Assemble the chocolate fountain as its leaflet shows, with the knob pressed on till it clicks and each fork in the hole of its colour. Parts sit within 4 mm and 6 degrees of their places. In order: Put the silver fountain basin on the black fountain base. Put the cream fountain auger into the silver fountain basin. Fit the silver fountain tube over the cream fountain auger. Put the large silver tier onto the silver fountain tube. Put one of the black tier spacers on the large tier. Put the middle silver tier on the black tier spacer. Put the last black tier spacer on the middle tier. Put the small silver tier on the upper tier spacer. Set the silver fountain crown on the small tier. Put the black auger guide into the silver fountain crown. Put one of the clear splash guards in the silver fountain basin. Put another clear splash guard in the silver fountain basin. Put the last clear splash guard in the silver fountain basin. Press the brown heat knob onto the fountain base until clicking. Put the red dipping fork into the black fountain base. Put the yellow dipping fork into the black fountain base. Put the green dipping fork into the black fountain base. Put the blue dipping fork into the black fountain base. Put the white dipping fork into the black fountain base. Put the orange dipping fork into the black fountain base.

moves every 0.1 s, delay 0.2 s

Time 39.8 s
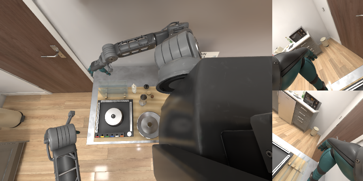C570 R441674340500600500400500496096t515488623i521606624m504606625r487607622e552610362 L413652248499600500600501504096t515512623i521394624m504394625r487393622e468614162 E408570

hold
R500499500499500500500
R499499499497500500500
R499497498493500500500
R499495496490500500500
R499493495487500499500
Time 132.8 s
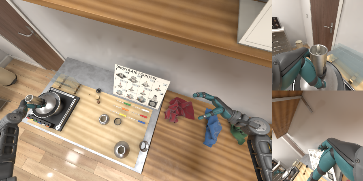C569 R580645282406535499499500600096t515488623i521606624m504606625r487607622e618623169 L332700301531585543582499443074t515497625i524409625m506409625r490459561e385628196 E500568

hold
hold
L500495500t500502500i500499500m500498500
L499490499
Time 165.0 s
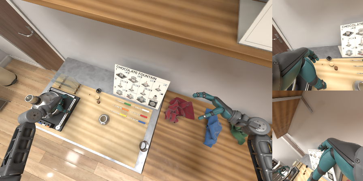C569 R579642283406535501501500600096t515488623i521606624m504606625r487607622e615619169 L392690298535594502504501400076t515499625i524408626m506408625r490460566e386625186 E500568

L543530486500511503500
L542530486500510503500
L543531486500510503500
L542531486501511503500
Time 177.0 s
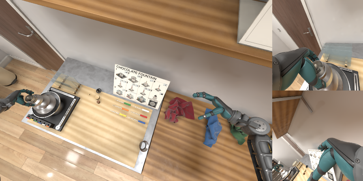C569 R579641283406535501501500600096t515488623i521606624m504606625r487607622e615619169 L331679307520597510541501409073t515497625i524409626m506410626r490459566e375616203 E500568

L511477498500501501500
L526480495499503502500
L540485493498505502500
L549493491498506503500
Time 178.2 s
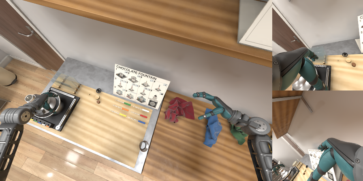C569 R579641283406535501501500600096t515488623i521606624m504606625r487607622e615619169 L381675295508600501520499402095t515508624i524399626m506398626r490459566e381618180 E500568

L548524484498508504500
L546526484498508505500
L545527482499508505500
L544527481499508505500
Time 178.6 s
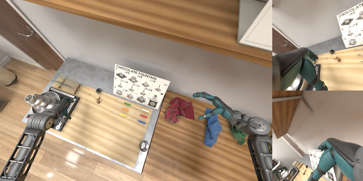C569 R579641283406535501501500600096t515488623i521606624m504606625r487607622e615619169 L401685288501600498509498400095t515508624i524399626m506398626r490459566e388623176 E500568

L544527481499509505500
L544527481499509505500
L545526479499508505500
L546523479499508505500
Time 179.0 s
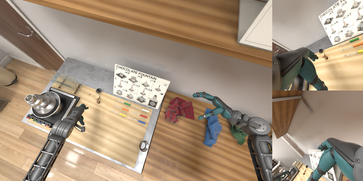C569 R579641283406535501501500600096t515488623i521606624m504606625r487607622e615619169 L420697280492600497496497400095t515508624i524399626m506398626r490459566e397628172 E500568

L547521479499508505500
L547518479500508505500
L549516479500508505500
L549514478500508505500
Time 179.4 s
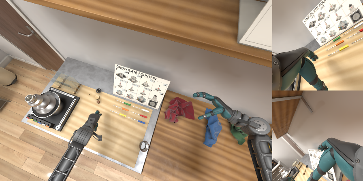C568 R579641283406535501501500600096t515488623i521606624m504606625r487607622e615619169 L440706270484599497485495401095t515508624i524399626m506398626r490459566e410632167 E500568

L549513478500508504500
L549513477500508504500e526503493
L549513478500508505500e519503498
L549512478500508505500e513504503
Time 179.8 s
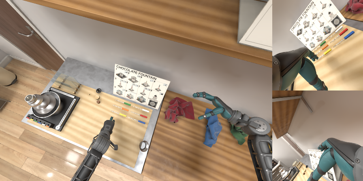C569 R579641283406535501501500600096t515488623i521606624m504606625r487607622e615619169 L461712261477597500473494404095t515508624i524399626m506398626r490459566e422634162 E500568

L548513477501508504500e506507510
L548514476501508504500e502509515
L547514476501508505500e505511519
L548514476501507504500e508512523
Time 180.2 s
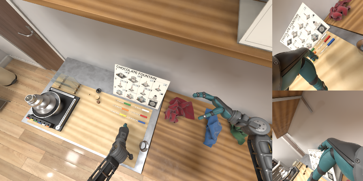C569 R579641283406535501501500600096t515488623i521606624m504606625r487607622e615619169 L482718251470595504462492408095t515508624i524399626m506398626r490459566e426637166 E500568

L547514475500507504500e514511521
L546514475501508504500e525508512
L547513475501508504500e532504506
L542511477501507504500
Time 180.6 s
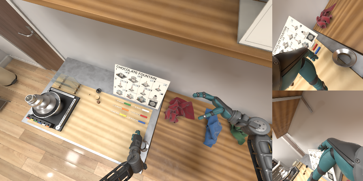C568 R579641283406535501501500600096t515488623i521606624m504606625r487607622e615619169 L500723241464593509454491412095t515508624i524399626m506398626r490459566e430641173 E500568

L535509482501506503500
L525507487500504502500
L516504491500503501500
L508501496
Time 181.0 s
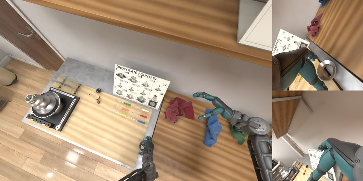C569 R579642283406535501501500600096t515488623i521606624m504606625r487607622e615619169 L517728232460590515446490416095t515508624i524399626m506398626r490459566e444642175 E500568

hold
L500500500
hold
hold
hold
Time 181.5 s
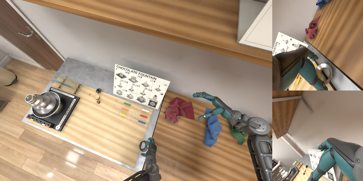C569 R579642283406535501501500600096t515488623i521606624m504606625r487607622e615619169 L520729231460590516445490417095t515508624i524399626m506398626r490459566e447642176 E500568

hold
L499503500
L497506500
L496510500
L494513500
L494513502
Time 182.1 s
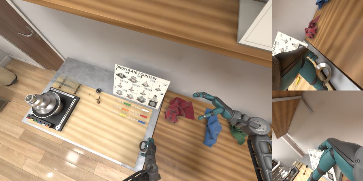C569 R579642283406535501501500600096t515488623i521606624m504606625r487607622e615619169 L519731231460590515445489417095t515508624i524399626m506398626r490459566e447642177 E500568

L494513502
L495510502499500500500
L496508501
hold
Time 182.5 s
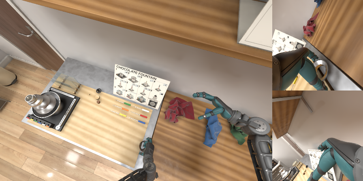C568 R579642283406535501501500600096t515488623i521606624m504606625r487607622e615619169 L516736231460590515445489417095t515508624i524399626m506398626r490459566e447643179 E500568

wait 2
L500500500
Lt500493501i500502500m500504500
Li500502500
Lt500494500i500501499m500504500
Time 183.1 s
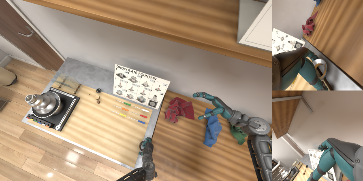C569 R579642283406535501501500600096t515488623i521606624m504606625r487607622e615619169 L516738232460590515445489417095t515508624i524399626m506398626r490459566e447643179 E500568

Lt500497500i500494499m500504500
Lt500497500i500492498m500504500
Lt500496500m500505500
Lm500505500
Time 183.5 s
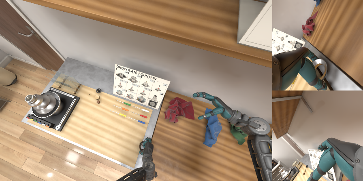C569 R579642283406535501501500600096t515488623i521606624m504606625r487607622e615619169 L516738232460590515445489417084t515501625i524401626m506403626r490459566e447643179 E500568

Lt500497500m500505500
Lt500496500m500505500
Lm500505500
Lt500496500m500505500
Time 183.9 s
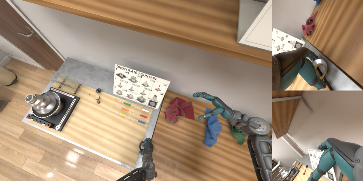C569 R579642283406535501501500600096t515488623i521606624m504606625r487607622e615619169 L516738232460590515445489417080t515497625i524396625m506409626r490459566e447643179 E500568

Lt499497500m500505500
Lt499497500m500505500
Lt500497500m500505500
Lt500501500m500501500
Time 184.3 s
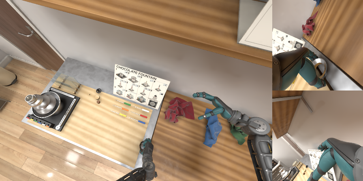C569 R579642283406535501501500600096t515488623i521606624m504606625r487607622e615619169 L516738232460590515445489417073t515494625i524396625m506415626r490459566e447643179 E500568

Lt500496500i500503501m500502499r500500499
Lt500491500i500505502m500504499r500500497
Lt500488500i500506502m500505499
Lt500491500r500500497
Lt500491500i500504501m500508499r500500497
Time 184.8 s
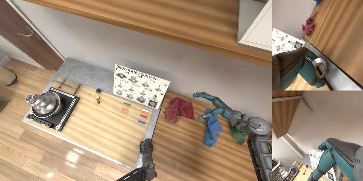C569 R579642283406535501501500600096t515488623i521606624m504606625r487607622e615619169 L516738232460590515445489417067t515491625i524400626m506416625r490459564e447643179 E500568

hold
Lr500500497
Lt500490499i499502500r500500497
hold
Lr500499497
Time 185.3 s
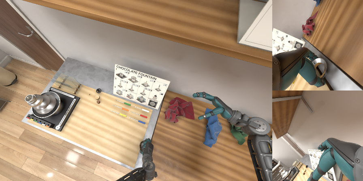C569 R579642283406535501501500600096t515488623i521606624m504606625r487607622e615619169 L516738232460590515445489417066t516490625i524402627m506417625r490459560e447643179 E500568

hold
hold
L500494500i500501500m500505499r500499499
L500487500
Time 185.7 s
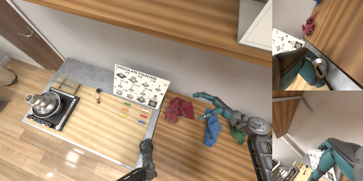C569 R579642283406535501501500600096t515488623i521606624m504606625r487607622e615619169 L516738232460590515445489417066t515491624i524402627m506418625r490458557e447643179 E500568

L498483501
L493481503500499499500
L481481511500497498500
L468483518500494498500
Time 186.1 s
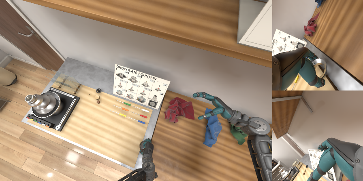C569 R579641283406535501501500600096t515488623i521606624m504606625r487607622e615619169 L515732232460591515445489417066t515491624i524402627m506418625r490458556e445643177 E500568

L460483522499493498500
L457483524499492497500
L455483524500492497500e467496499
L455484525500492497500
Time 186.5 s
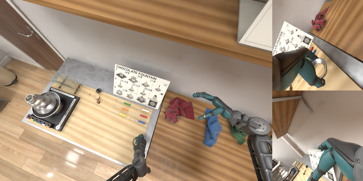C569 R579641283406535501501500600096t515488623i521606624m504606625r487607622e615619169 L501724240462592510452490413066t515491624i524402627m506418625r490458556e435642173 E500568

L455484525500492497500
L455485524499492497500
L454486523499493498500
L453486524500493498500
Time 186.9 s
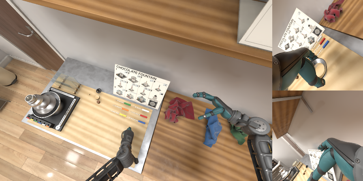C568 R579641283406535501501500600096t515488623i521606624m504606625r487607622e615619169 L479716251467594504463492407066t515491624i524402627m506418625r490458556e418639173 E500568

L453487524500492497500
L454488524500492497500e471491508
L454487524501493498500
L453486524501493498500
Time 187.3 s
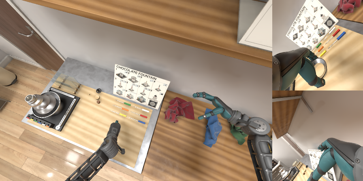C569 R579642283406535501501500600096t515488623i521606624m504606625r487607622e615619169 L461711260470596501473492404066t515491624i524402627m506418625r490458556e408636175 E500568

L454486522500492497500
L454485523500492497500
L454483523500493497500
L455481523501493497500
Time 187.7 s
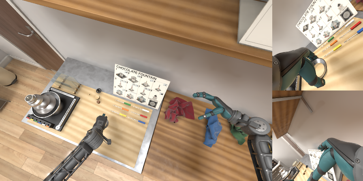C569 R579641283406535501501500600096t515488623i521606624m504606625r487607622e615619169 L441705271475597498483494402066t515491624i524402627m506418625r490458556e396631178 E500568

L457478522501493497500e474481511
L458475521501493498500
L457473521501493498500t500489500i499500500m501505499r500499500
L458473519500493497500
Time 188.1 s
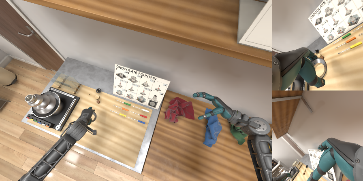C569 R579641283406535501501500600096t515488623i521606624m504606625r487607622e615619169 L422696280480598497493495400066t515491624i524402627m506418625r490458556e385624182 E500568

L458473518500493497500
L457473517501492497500
L455475516501492497500
L454477515501492498500
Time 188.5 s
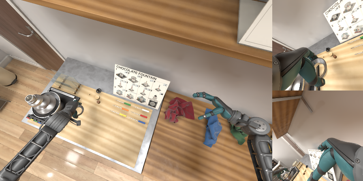C569 R579642283406535501501500600096t515488623i521606624m504606625r487607622e615619169 L404685289484599495504496400066t515490624i524401627m506417625r490457556e376614186 E500568

L452479514502492498500
L452481512502493497500
L451483512501493497500
L450484512501492498500e491485506
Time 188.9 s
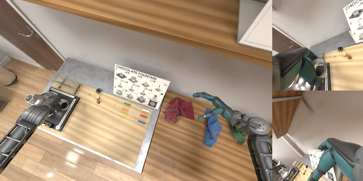C568 R579642283406535501501500600096t515488623i521606624m504606625r487607622e615619169 L384675295489599496516498401066t515490625i524401627m506417625r490457556e370606187 E500568

L450485512502492498500e492487506
L449487511502492497500e493488507
L449488510502492497500
L448488510502492498500
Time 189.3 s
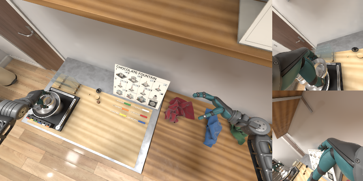C569 R579641283406535501501500600096t515488623i521606624m504606625r487607622e615619169 L360668301495600497528499404066t515490625i524401627m506417625r490457556e365598190 E500568

L449490509502493498500
L452491509502493498500
L463496507501494499500
L476502505501496500500
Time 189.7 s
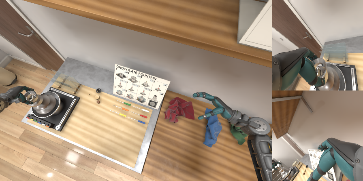C569 R579641283406535501501500600096t515488623i521606624m504606625r487607622e615619169 L338663305500600500539500408066t515490625i524401627m506417625r490457556e363594196 E500568

L488508502
L497510500
L500507499
Le499497501
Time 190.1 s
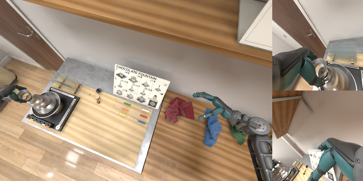C569 R579641283406535501501500600096t515488623i521606624m504606625r487607622e615619169 L331666307500600501542501409066t515490625i524401627m506417625r490457556e363594199 E500568

L500500500
hold
L500499501500500499500
L500499500
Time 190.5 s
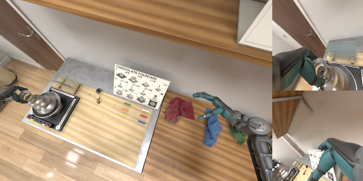C569 R580645282406535499499500600096t515488623i521606624m504606625r487607622e618623169 L332670302500600500543501410066t515490625i524401627m506417625r490457556e365597195 E500568

hold
hold
hold
L500502499
L501505498
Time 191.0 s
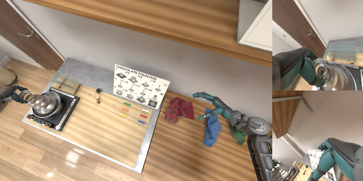C569 R581645282406535499499500600096t515488623i521606624m504606625r487607622e618623169 L332670302501600500543500410066t515490625i524401627m506417625r490457556e365597196 E500568

L501507498
L500507499499500501500
L500508499
L500510499500500500500
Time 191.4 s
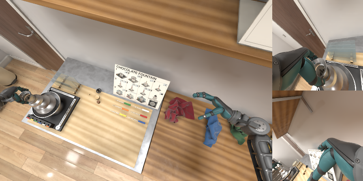C569 R581645282406535499499500600096t515488623i521606624m504606625r487607622e618623169 L333672301500600500543500410066t515490625i524401627m506417625r490457556e366598195 E500568

L500509500
L500507500
L500504500
hold
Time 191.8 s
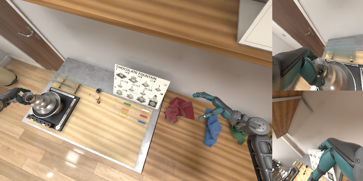C569 R580645282406535499499500600096t515488623i521606624m504606625r487607622e618623169 L333676301500600500543500410066t515490625i524401627m506417625r490457556e366600196 E500568

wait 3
Lt500491500i501500500m499507499
hold
hold
Lt500495500m500503500
Lt500501500i499500500m501500500
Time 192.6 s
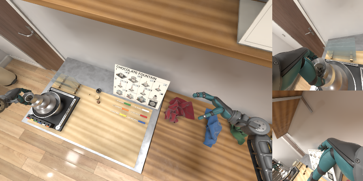C569 R580645282406535499499500600096t515488623i521606624m504606625r487607622e618623169 L333677301500600500543500410067t515490625i524401626m506416626r490457556e366600196 E500568

Lt500502500i499498500m501498500
Lt500504500m500496500
Lt500515500i500497499m500483500r500501502
Lt500520499i500496499m500478500r500502506
Li500496499m500483499r500503507
Li500497499m500493499r500502507
